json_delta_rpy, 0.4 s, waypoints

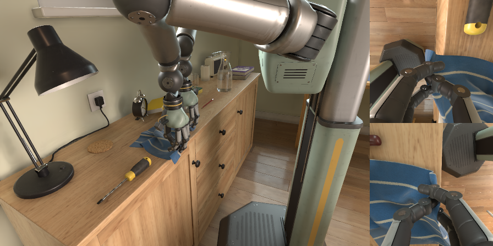R 398 -4 272, -7 2 -100, -97 22 8, 0, tips 0 3 141, 23 -13 140, 0 16 150, -23 -7 143. L 398 188 276, -1 0 -100, 94 -34 -1, 0, tips 0 -3 140, 23 13 140, 0 -16 149, -23 9 140. Base. Camera 192 799 667, 24 -87 -43, -97 -24 -6

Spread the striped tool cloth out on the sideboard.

{"right": {"position": {"x": -31.3, "y": 3.3, "z": -11.4}, "rotation": {"roll": 1.0, "pitch": 3.3, "yaw": -3.8}, "thumb": {"thumb_x": 0.0, "thumb_y": 15.9, "thumb_z": -10.8}, "index": {"index_x": 0.0, "index_y": 0.1, "index_z": -0.6}, "middle": {"middle_x": 0.0, "middle_y": -24.8, "middle_z": -9.9}, "ring": {"ring_x": 0.0, "ring_y": -5.9, "ring_z": -3.6}}, "left": {"position": {"x": -39.1, "y": 10.6, "z": -17.5}, "rotation": {"roll": 0.4, "pitch": 0.3, "yaw": 3.5}, "thumb": {"thumb_x": 0.0, "thumb_y": -14.0, "thumb_z": -9.8}, "index": {"index_x": 0.0, "index_y": 0.8, "index_z": -0.5}, "middle": {"middle_x": 0.0, "middle_y": 23.6, "middle_z": -9.5}, "ring": {"ring_x": 0.0, "ring_y": -0.7, "ring_z": -0.1}}, "base": {"forward": -0.1, "left": 0.0, "turn_left": 0.0}}
